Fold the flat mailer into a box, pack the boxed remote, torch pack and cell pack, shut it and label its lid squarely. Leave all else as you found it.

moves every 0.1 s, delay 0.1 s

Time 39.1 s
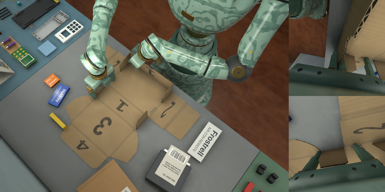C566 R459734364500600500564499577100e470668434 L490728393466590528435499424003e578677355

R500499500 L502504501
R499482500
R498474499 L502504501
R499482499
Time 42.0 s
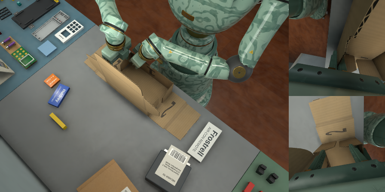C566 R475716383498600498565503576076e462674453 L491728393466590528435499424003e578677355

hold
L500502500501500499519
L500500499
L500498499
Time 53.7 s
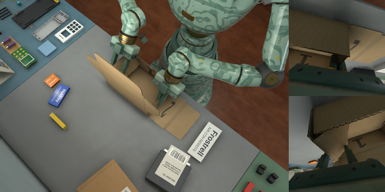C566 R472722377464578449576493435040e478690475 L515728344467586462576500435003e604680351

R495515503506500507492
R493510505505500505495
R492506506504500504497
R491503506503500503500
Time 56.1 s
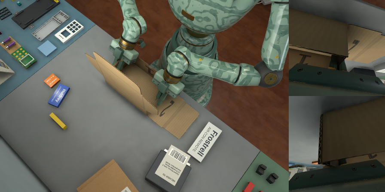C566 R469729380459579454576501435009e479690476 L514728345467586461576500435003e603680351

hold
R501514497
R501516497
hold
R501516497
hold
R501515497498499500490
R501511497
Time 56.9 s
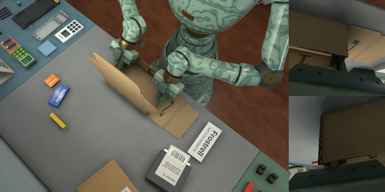C566 R469729380460579455576501435009e479690476 L514728345467586461576500435003e603680351

R501506497 L502511500501501500522
L502510500
L501508499
R501505497 L499496499
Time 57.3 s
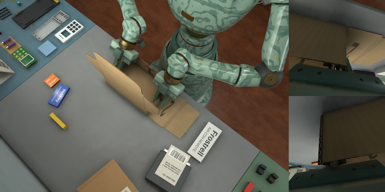C566 R469729380460580454576501435009e479691476 L515731345467587462576500435025e604681352

R500505498 L499491500500500500500e499496496
L500476500e498494493
L501459498e498492491
L507453494503500498500e500488488
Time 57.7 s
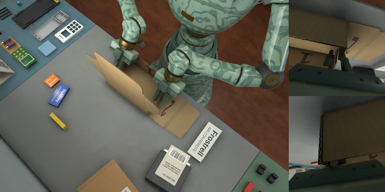C566 R470729380461580454577501436009e478690476 L515724345467587462576501435025e603679350

R499505500 L514458489506500495490e503484484
R493505505 L526474480510500491500
R486505510 L536490473514501487486
R487505509e489495512 L542500469516501486500
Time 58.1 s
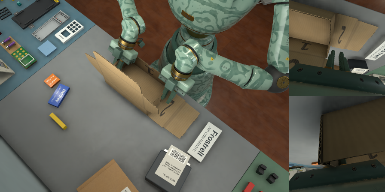C566 R468729381461580454576499435009e478690477 L523709339475592471576501435007e605673344

R493505505 L543504469517500485494
L543505469517500485500
L540504471515500487500
L526502482510500492500
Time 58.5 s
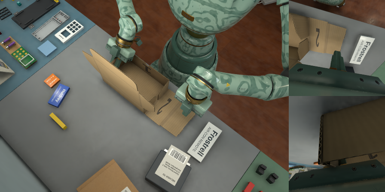C566 R466729382461580454576499435009e476689479 L541711326494600494576501435000e614664337

hold
hold
hold
hold
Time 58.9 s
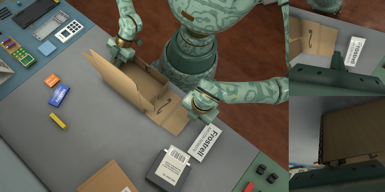C566 R466729383461580454576499435009e476689479 L545711323499600500576501435000e616661335

hold
L499501500
L499501500500500499500
hold
hold
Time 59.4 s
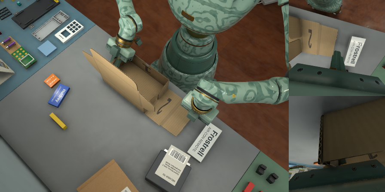C566 R466729383461580454576500435009e476689479 L545711323500600500576500435000e616661335

hold
L500513500
L500526499
L501533499
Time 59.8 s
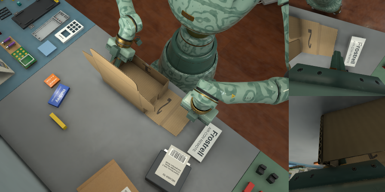C566 R466729383461580454576500435009e475689479 L545713323500600500576500435000e616662336

L501532499
L501532500
L501531499
L501525499
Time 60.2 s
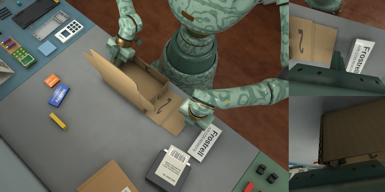C566 R466729383461580454576500435009e475689479 L545727322500600501576500435000e615667340

L499517501
L496508504
L493505506
L492504507
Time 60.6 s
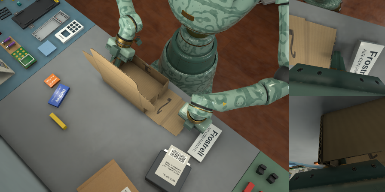C566 R466729383461580454576500435009e475689479 L546733322500600499576500435000e614670342

L492502507
L494500506503501503500
L496497504504501504500e504502503
L496490503507500507500
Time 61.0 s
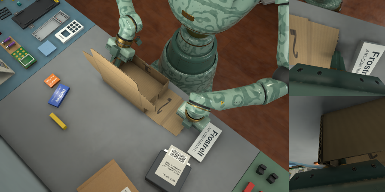C566 R466729383461580454576500435009e475689479 L544733323500600500576500435000e614670342

L495484504509500510500
L493482506510500512500
L491482508510500512500
L487482512509500510500
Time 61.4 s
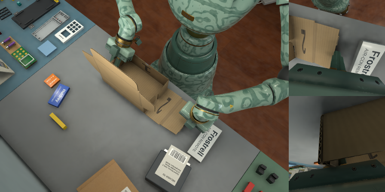C566 R466729383461580455576500435009e475689479 L543727324486598512575519436000e619669342

L483484516508501508500
L479487519506501507500
L476491522505501505500
L477497519503500503500
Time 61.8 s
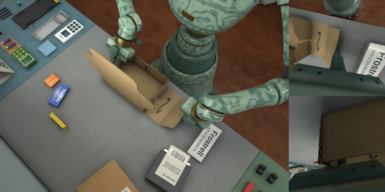C566 R466729383461580455576501435009e475688479 L538722329476595520572531438000e619669342

L481505516500500500500
L491516507494500493500
L501523499489500486500
L506526495487500484500
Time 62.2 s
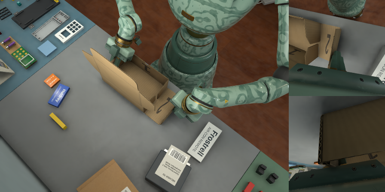C566 R466729383461580455576501435009e475688479 L531723334478596519572529438000e613671343

L506524495487500485500
L503518498490501489500
L499511500494501494500
L494505505497500497500
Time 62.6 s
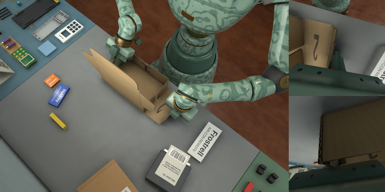C566 R466729383461580454576501436009e475688479 L533733333498600502576502435000e605673344

L489502509500500499500
L489499509503500503500
L494495505506500507500
L496489503511500513500
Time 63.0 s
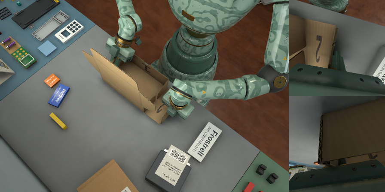C566 R466729383461580455576501435009e475689479 L530733335497600502576503435000e604673344

L496485504516501518500e524501502
L494482505518500521500e525503504
L492482507519500522500
L490483508519500522500
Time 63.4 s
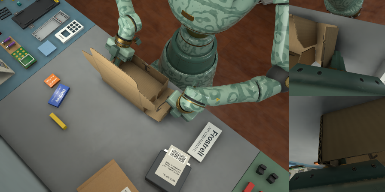C566 R466729383461580454577500436009e475689479 L529728337476595521572532438000e611674345

L490486508519500522500
L490489508518500521500
L490490508517500520522
L490487508514500516500
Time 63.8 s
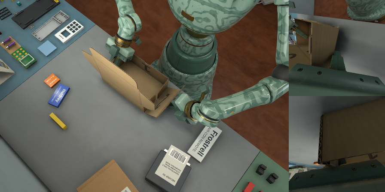C566 R466729383462580454577500436009e475689479 L525722340450574544556567451000e617676348

R500505499 L490485508509499511540
L487485510502498504533
L485490512495497498500
L482496512487494493500e497502502
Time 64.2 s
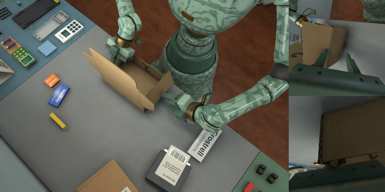C566 R466729383462580454576499435009e475689479 L521716343438559552545581462055e617679351

L481499510483491492496
L484500507483492493500
L488502505485494495500
L489503504487495495500
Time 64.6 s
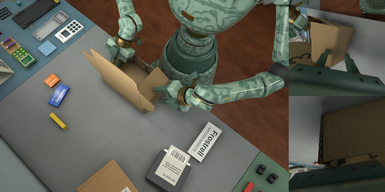C566 R466729383461580455576500435009e475689479 L514715347440573532556567451051e616679351

L490503504486494495496
L491504501482493494500
L492506499477493493500
L492506497475493494500
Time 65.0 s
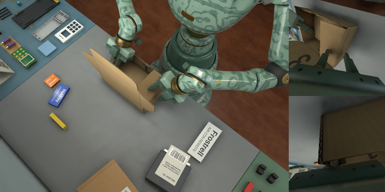C566 R466729383461580455576500435009e475689479 L510716349443582510565551444047e612681353

L493506496474493496500
L495507495474494496500
L496509495475496495500
L498512495479498493500
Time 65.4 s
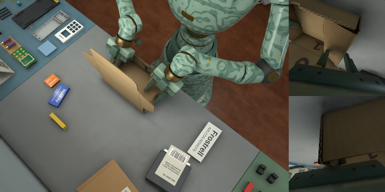C566 R466729383461580455576500435009e475689479 L507717347449582474573526437047e606686359

L500515496485499491495
L503516496491500492500
L505516495494500493492
L507511494495500494500
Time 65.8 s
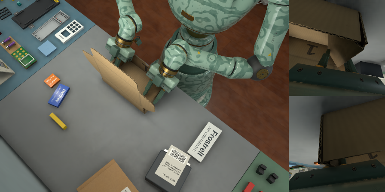C566 R466729383461580455576500435009e475689479 L506722346457579455576504435042e601688363

L507505494496500495494
L508501494497500496500
L508501492498500497494
L505504493500499499500
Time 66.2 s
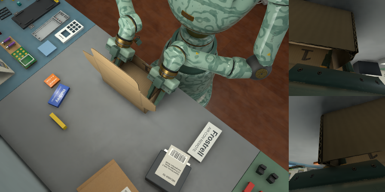C566 R466729383462580454577500436009e475689479 L509725345462579451575496434030e601688364

L502507495501499501488
L500506498502499503500
L500505499502499503493
hold
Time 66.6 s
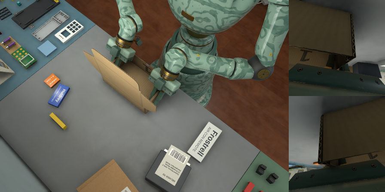C566 R466729382461580454576500435009e476689478 L509726344460579453575499434014e603688363

L500505499
L500506499
L500507499501501499496
L500510499
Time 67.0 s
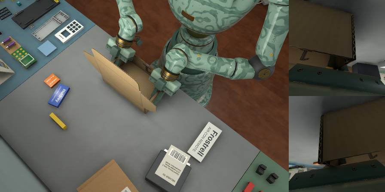C566 R466729382461580454576500435009e476689478 L509726344460578452576500435009e603688363

L500512499501501500509
L500514499
L500516499
L499513499
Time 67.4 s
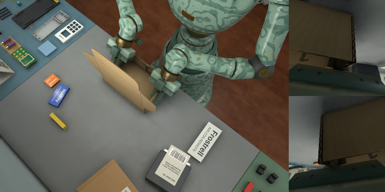C566 R466729382461580454576500435009e476689478 L509727344460579453576500435010e603688364

L499512499500501501507
hold
hold
hold
